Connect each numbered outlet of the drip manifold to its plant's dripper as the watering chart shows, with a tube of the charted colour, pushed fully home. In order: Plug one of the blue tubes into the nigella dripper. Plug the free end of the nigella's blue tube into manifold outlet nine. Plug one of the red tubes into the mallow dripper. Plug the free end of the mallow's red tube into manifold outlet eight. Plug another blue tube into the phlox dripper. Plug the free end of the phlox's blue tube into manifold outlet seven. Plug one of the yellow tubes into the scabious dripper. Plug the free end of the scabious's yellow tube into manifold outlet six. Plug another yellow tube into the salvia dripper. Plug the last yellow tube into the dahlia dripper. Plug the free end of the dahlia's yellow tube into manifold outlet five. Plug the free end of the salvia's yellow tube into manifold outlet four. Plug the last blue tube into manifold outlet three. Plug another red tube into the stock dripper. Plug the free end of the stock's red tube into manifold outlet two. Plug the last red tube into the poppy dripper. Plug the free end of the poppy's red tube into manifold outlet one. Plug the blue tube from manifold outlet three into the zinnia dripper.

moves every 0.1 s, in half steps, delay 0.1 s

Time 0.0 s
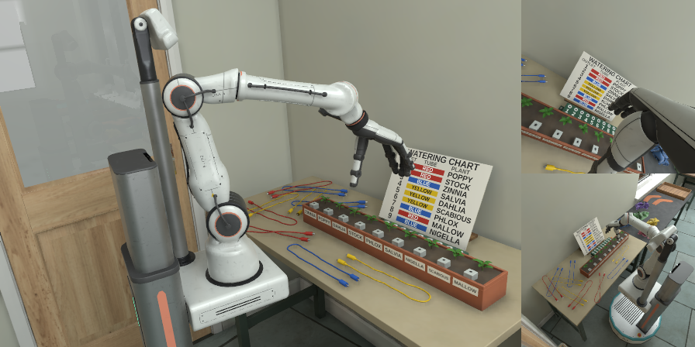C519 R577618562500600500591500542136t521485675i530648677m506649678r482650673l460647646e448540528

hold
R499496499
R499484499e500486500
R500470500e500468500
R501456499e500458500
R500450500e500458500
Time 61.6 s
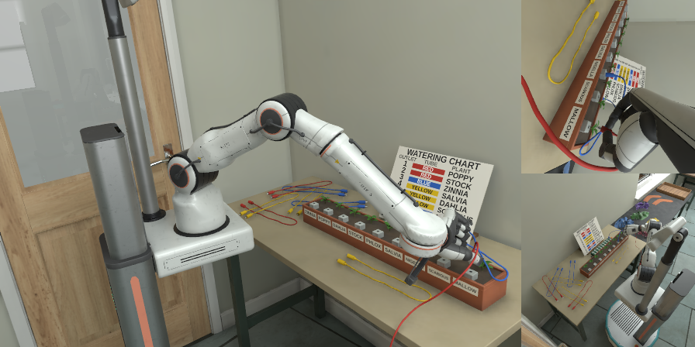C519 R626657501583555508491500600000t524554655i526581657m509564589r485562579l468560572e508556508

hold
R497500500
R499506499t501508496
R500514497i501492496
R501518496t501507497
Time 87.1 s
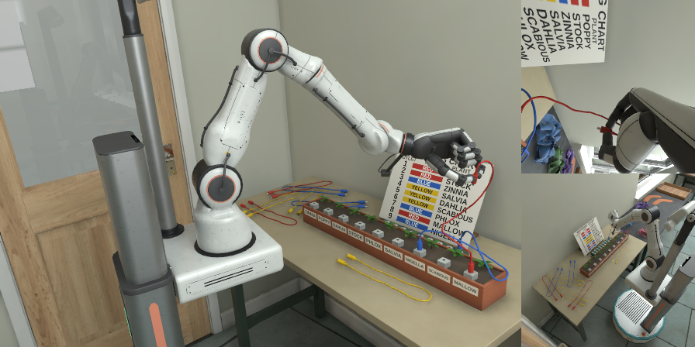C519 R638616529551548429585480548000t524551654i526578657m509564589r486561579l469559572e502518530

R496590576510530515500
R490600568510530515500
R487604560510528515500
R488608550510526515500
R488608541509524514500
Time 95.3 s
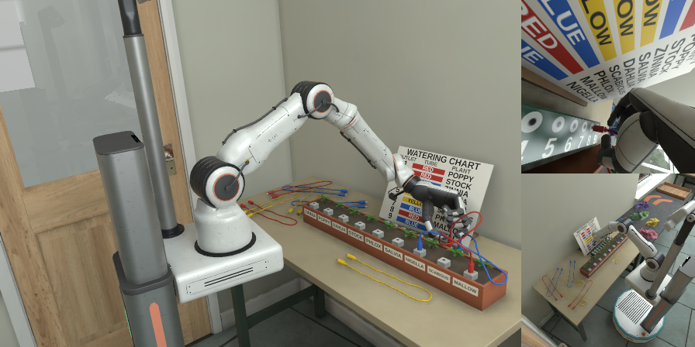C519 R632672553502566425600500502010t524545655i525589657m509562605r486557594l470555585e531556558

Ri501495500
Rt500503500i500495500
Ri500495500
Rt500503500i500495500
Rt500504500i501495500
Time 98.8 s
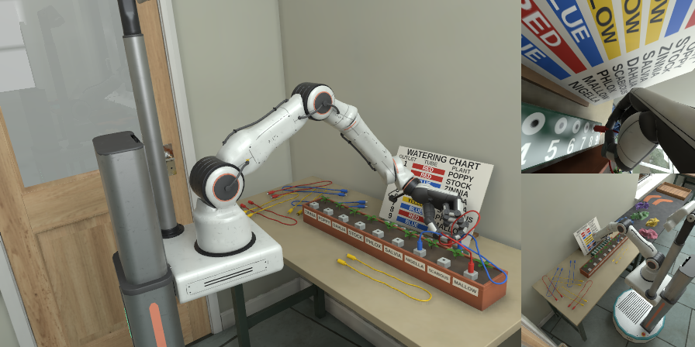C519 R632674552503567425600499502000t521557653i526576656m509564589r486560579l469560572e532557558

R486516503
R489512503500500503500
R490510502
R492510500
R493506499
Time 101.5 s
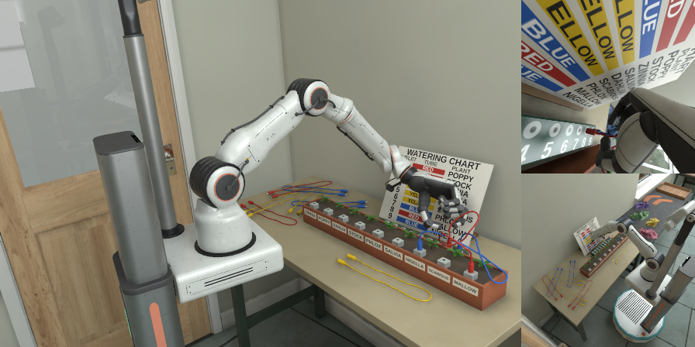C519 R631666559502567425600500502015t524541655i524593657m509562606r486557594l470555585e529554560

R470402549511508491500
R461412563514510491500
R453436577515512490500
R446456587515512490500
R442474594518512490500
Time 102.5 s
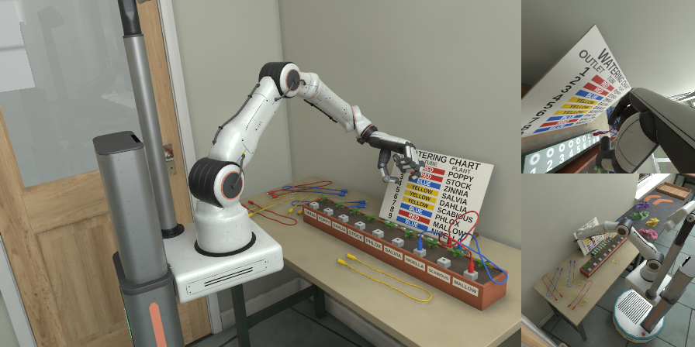C519 R608642603505585447597482481015t524541655i524593657m509562606r486557594l470555585e510542571

R442502594518514490500
R441502596520514488500
R439500594522516488500
R445498583524520487500
R474500527525528488500
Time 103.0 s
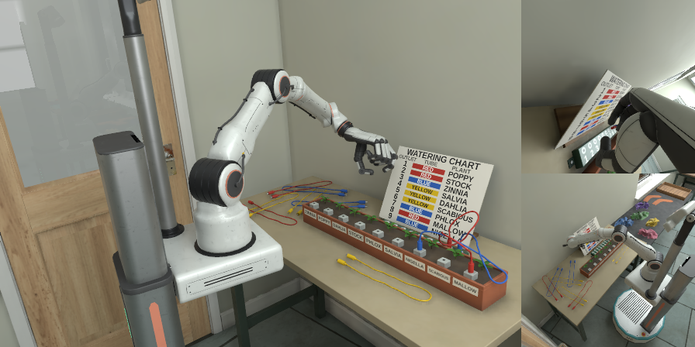C519 R593643631510592463591476465015t524541655i524593657m509562606r486557594l470555585e503548581

R506502465525534488500
R535498417522532491500
R545498399515528495500
R550496390510526498500
R550498390508524500500
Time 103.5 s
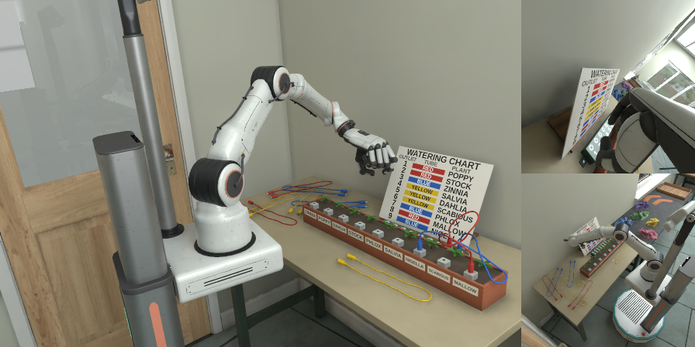C519 R594643625513597478576476439015t524541655i524593657m509562606r486557594l470555585e504544577

R548498393506520500500
R548498393504520499500
R544496403504516499500
R535496420503512500500
R522498452500508500500
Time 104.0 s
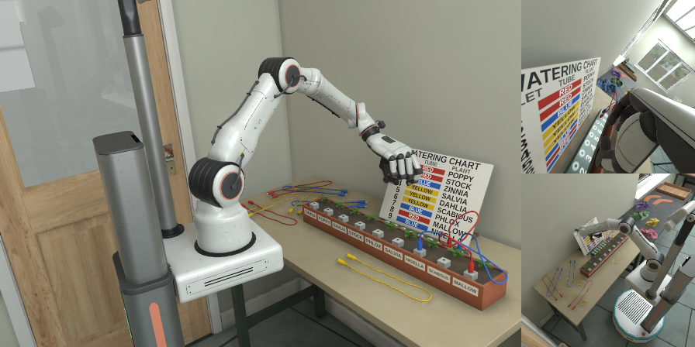C519 R608643595510598484561482423015t524541655i524593657m509562606r486557594l470555585e511538565

R507498484
hold
R497498500
B500501500
B500507500
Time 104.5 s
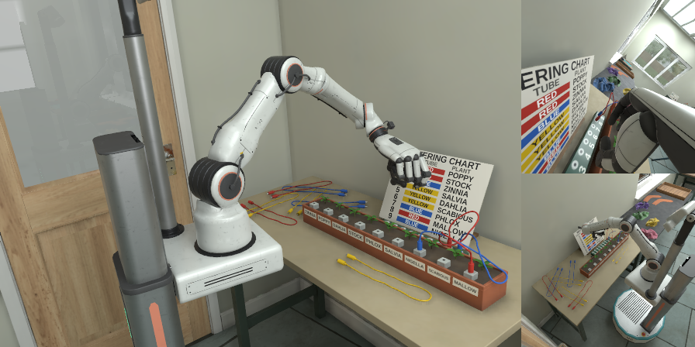C519 R611643589509598484558482421015t524541655i524593657m509562606r486557594l470555585e512537562

B501518500
B502531500
B502542500
B503552500
B503558500
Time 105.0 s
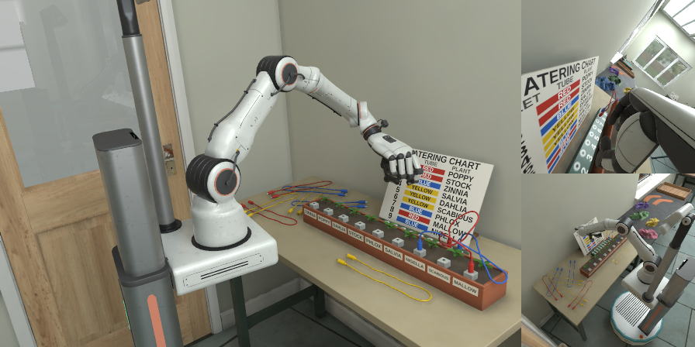C519 R607643600509598484558482421015t524541655i524593657m509562606r486557594l470555585e508537574

B503561500
B503561501
B503560501
B503555500
B503548500
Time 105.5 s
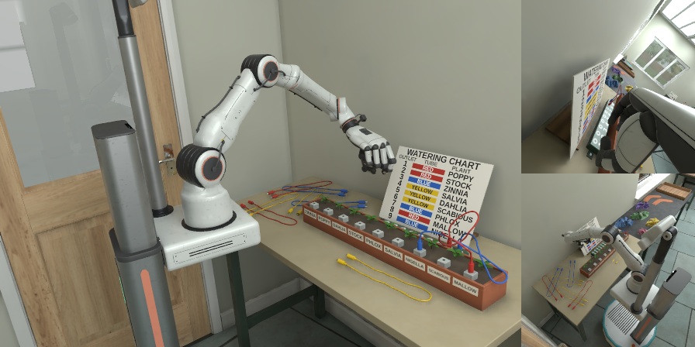C519 R594643631509598484558481421015t524541655i524593657m509562606r486557594l470555585e495538604

B502538500
B501526500
B501513500
hold
hold
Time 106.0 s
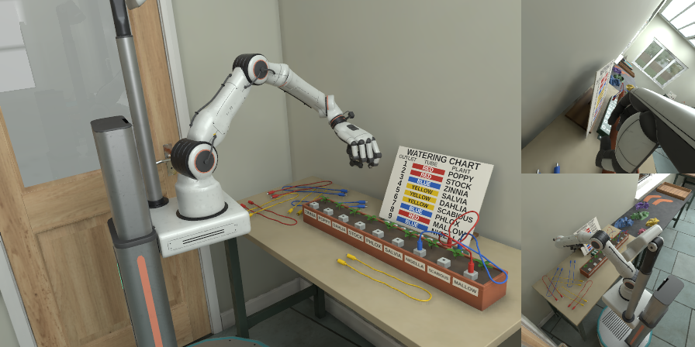C519 R587643648509598483558481421015t524541655i524593657m509562606r486557594l470555585e489537621

hold
hold
R490526507504506496500
R482554516511514491500
R476572522521526484500
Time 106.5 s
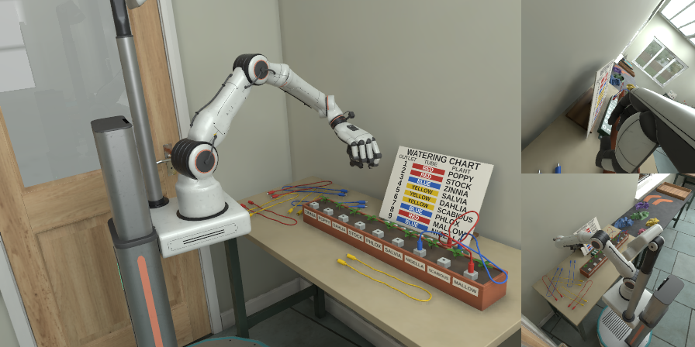C519 R586645648510598485557482420015t524541655i524593657m509562606r486557594l470555585e489538622

R474572524531536477500
R473572522535540473500
R475566523538542472500
R476566522535540475500
R479564522529534478500
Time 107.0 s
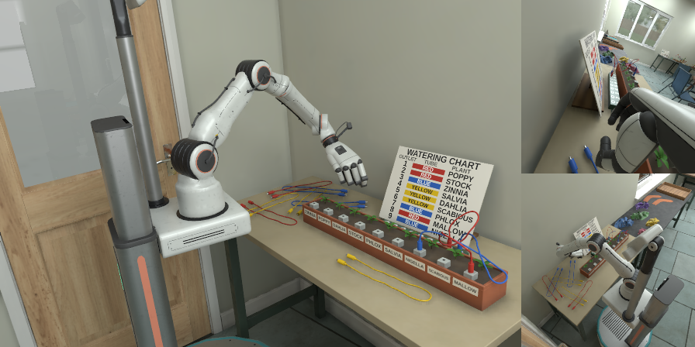C519 R581665656530595505525497403015t524541655i524593657m509562606r486557594l470555585e490543627

R478560520520524486500
R482546516513512493500
R489528509507506498500
R496510501
R500500500
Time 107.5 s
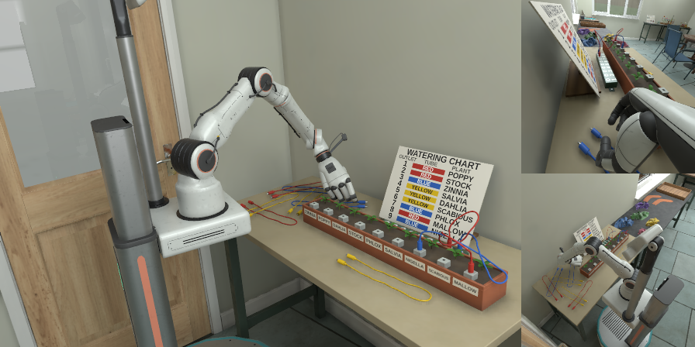C519 R577679662544589513505512401015t524541655i524593657m509562606r486557594l470555585e491550632

hold
hold
hold
R511512497507510496500
R524526498513522493500
R530534498514526491500
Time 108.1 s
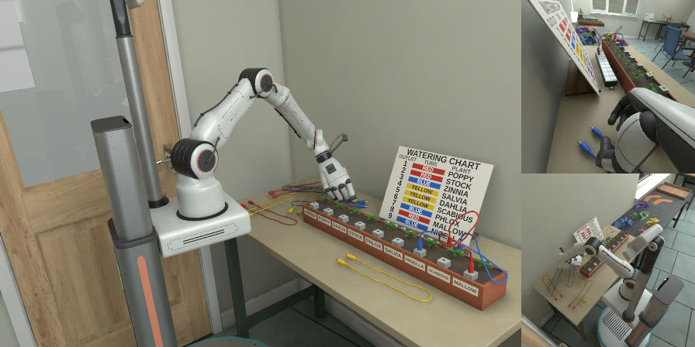C519 R578680662544589513504513401015t524541655i524593657m509562606r486557594l470555585e492551632

R530530498511524491500
R517526497507514496500
R504522499504504499500
R499518499
R499512499
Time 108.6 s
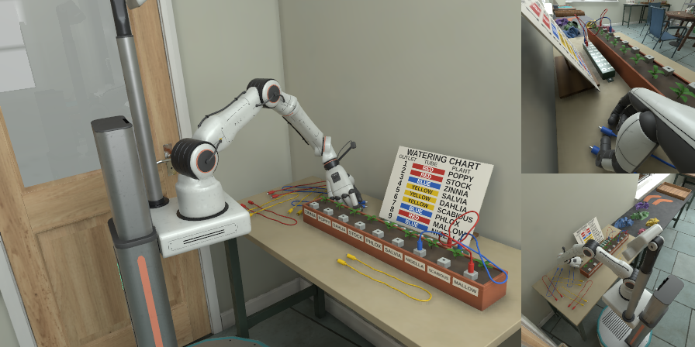C519 R585689662552585512486522403015t524541655i524593657m509562606r486557594l470555585e497560634

R499510499
Rt500506500i500497502
Ri500497502
hold
Rt500502500i500497502
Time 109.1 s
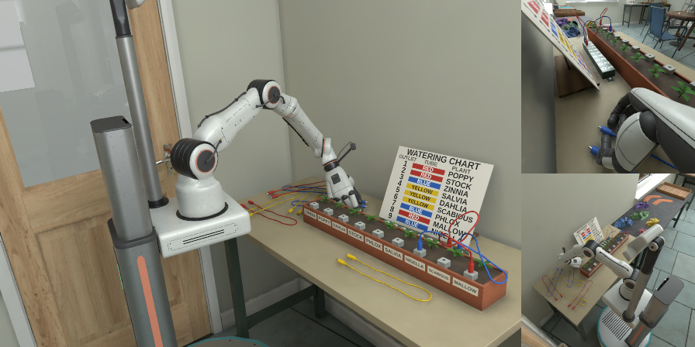C519 R585690662552585512487522403010t524544655i525589655m509562606r486557594l470555585e497561634

Rt500502500i500497502
Rt500502499i500497501
Rt500503500i500496501
Rt500503500
Rt500503500i500497501
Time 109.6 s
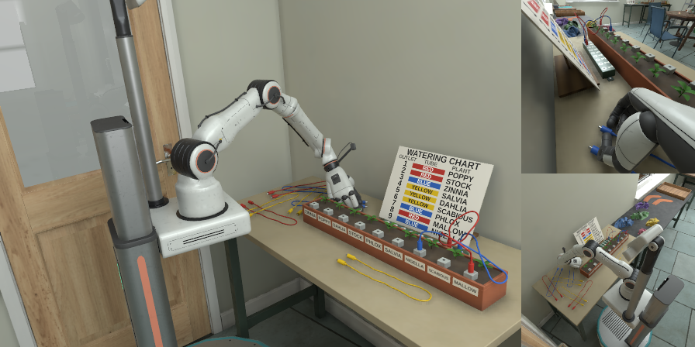C519 R585690662552585512487522403002t525549655i526583656m509562606r486557594l470555585e497561634

Rt500504500i500496501
Rt500504500i500500501
Rt500502498i500499499m500500499r500500499l500500499
R499506499t500503497i500497498m500500497r500500497l500501497
Rt500504497i500495498m500500496r500500496
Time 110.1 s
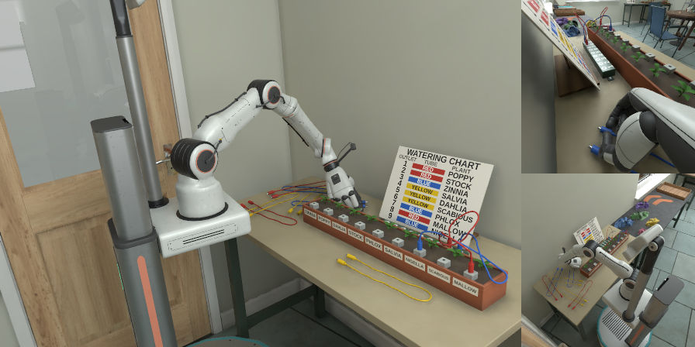C519 R585690662552585512487522403000t524552655i526581656m509562606r486557594l470555585e497561634

Rt501505498m500500495r500500496l501501497
Rt501506498i501494498m500500496r500500496l501501497
Rm500500496r500501496l500501497
Rt501507497i501493497m500500497l500501497
Rt501508497m500501497r500501497
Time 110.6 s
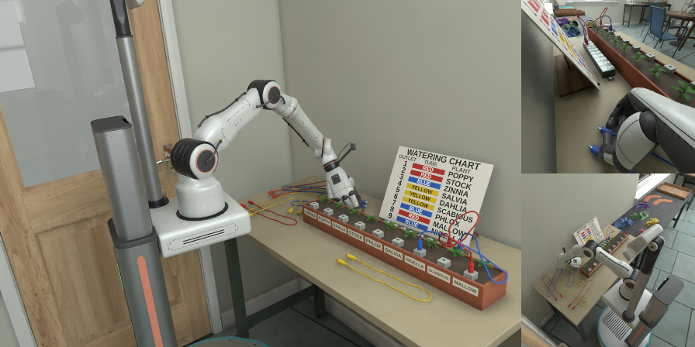C519 R585690662552585512487522403000t524552654i526580656m509562599r486558588l470557579e497561634

R499500499i501492497
R497494500t501509496i501492496
R497482500t502510496i502491496r500501499
R499466499i502490495m500500499l501500499
R508448480497496503500m500500497r500501497l500501498
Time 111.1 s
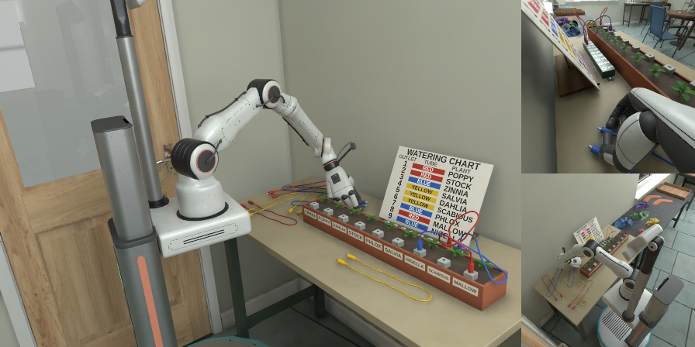C519 R585689663552585512487522403000t524552655i526580657m509563596r486559585l469558577e496560634

R522436449489490512500t501508496i501491495m500500496r500501496l500501497
R526432422482482519500t501510495i502490494m500500496l500501497
R520432411476476524500t501512494i502488493m500501497r499501497
R514434405472472529500t502513494i503487493
R510438404469468532500t502514493
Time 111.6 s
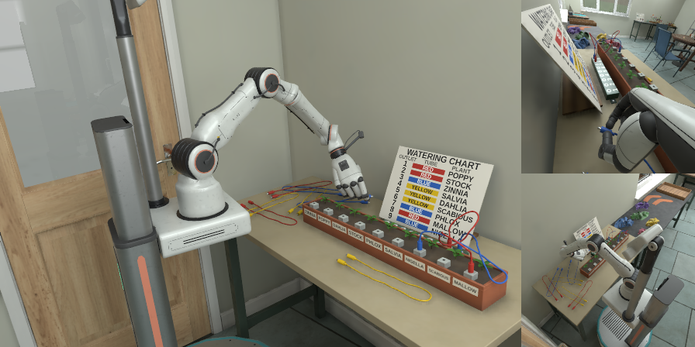C519 R588675650542590509495512401000t525552655i526580657m509563591r486560581l469559574e496548625

R508442402468466536500t502515493i503486492r500501500
R504446404468466539500i502485492m500500501
R503448405468468539500t502516492i502485491
R501454407468470542500i502484490
R498460404468470544500
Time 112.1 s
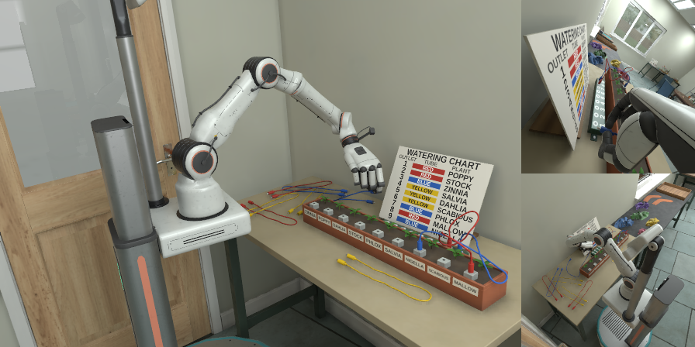C519 R588659624509599492527489404000t525552655i527580657m509564590r486561580l469559573e497540613

R494468405471474544500t502517492i502483490m500500499
R490472401471476547500
R487480401473480549500t503518491i504482489r500500499
R483488400474482550500
R481498398474484550500
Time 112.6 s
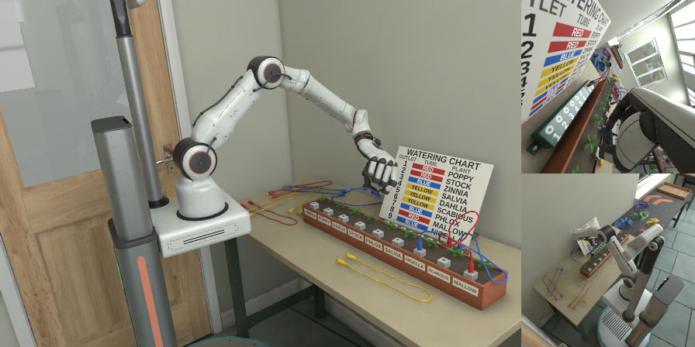C519 R584649593469587461559486420000t524553655i526580657m509564590r486561580l469559573e501540606

R481510404477488544500
R484524415481492537500
R488536435486494529500
R492542459490496519500
R495536476493498510500
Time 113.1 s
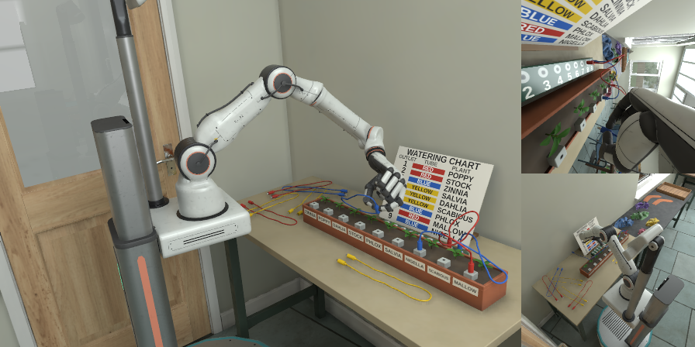C519 R578651570445562444570498428000t524553655i526580657m509564590r486561580l469559573e509548601

R497518492
R497504497500498500500
Rt503516492i504484490m500500499r500501499l500501499
Rt503512494i503487492m500501498
Rt501508496i499491494r499501498l500501498
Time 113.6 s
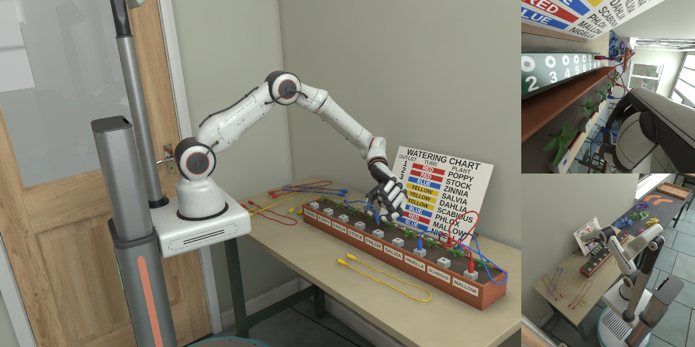C519 R578657565441556441571500430000t525553655i529580657m509564590r486561580l469559573e512552600

Rm500500499l501500499
Rt502509496i500490494
Rt502508497i502491495m500500501r500500501l501499501
Rm500500501
hold
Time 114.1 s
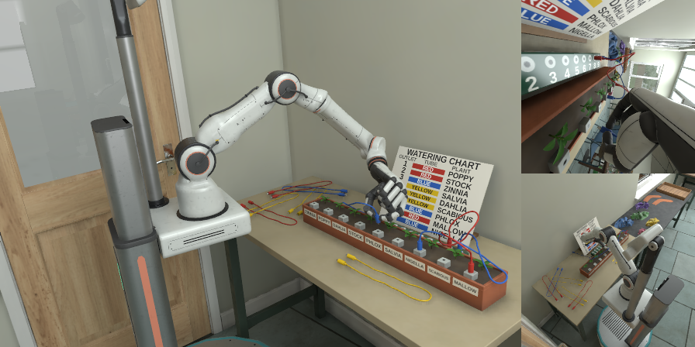C519 R578657565442556441571500430000t524552655i526579657m509564588r485561579l469560571e512552600

hold
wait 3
R497508500
R496518499t502507497i501492495
R494522497
R494518497i501493496
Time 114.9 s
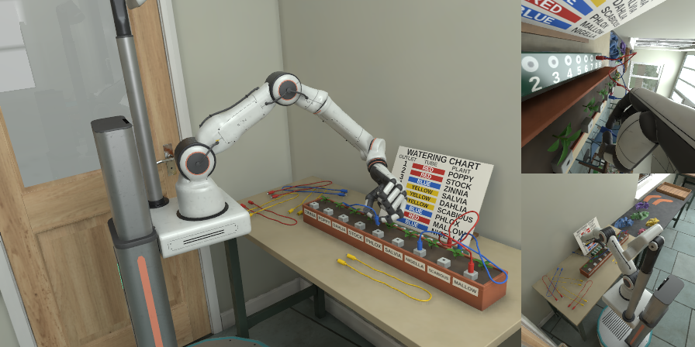C519 R577659565442556441571500430000t524552655i526579657m509564589r486561579l469559572e513553601

R494516500t501506498
R497512500
R499506499
R499502496
R500502500t501507497
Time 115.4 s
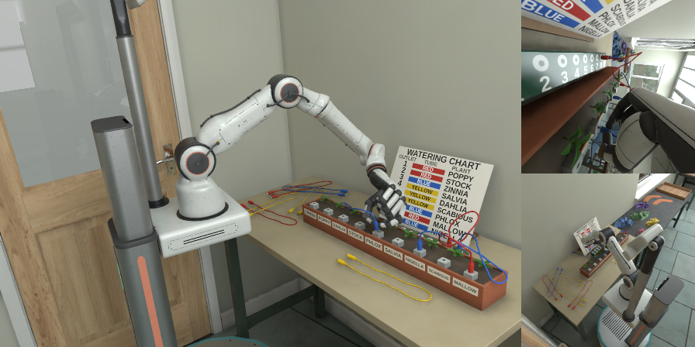C519 R577663565442556441571500430000t525552655i526579657m509564589r486561579l469559572e514555601

R503504503t502508496i502491495
R506506506t502510496i502490494
R506506506t502511495i502489493
Rt503512495i503488493
Rt503513494i503486492
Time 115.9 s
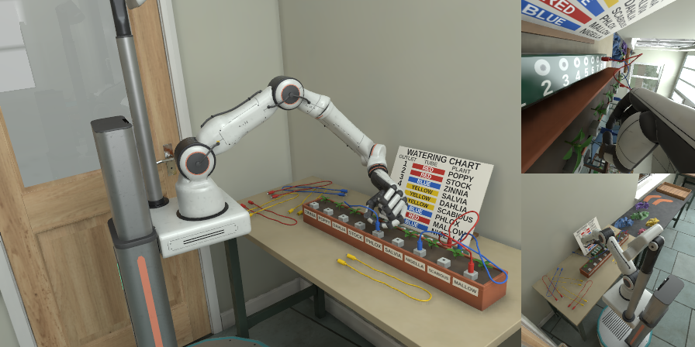C519 R578663566442556441571500430000t524552655i526580657m509564589r486561579l469559572e514556601

R499502501
hold
hold
hold
Rt504516492i503484489
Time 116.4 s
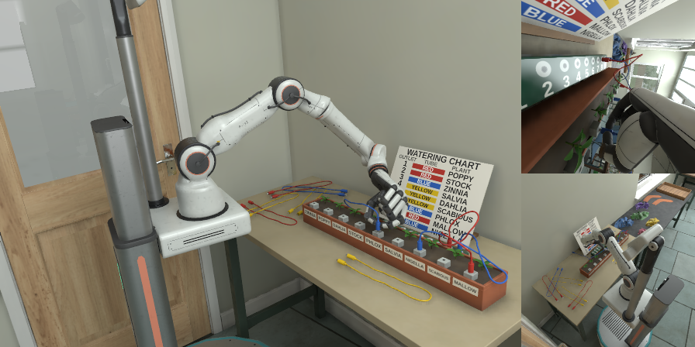C519 R578664566442556441571500430000t524552655i526580657m509564589r486561579l469559572e514557601

R499504501t505525487i505476484m500499501l501500501
R497506503t505527485i505474482l501500500
R497510503t506527485
R497514503m500501500
R497514503i506473481
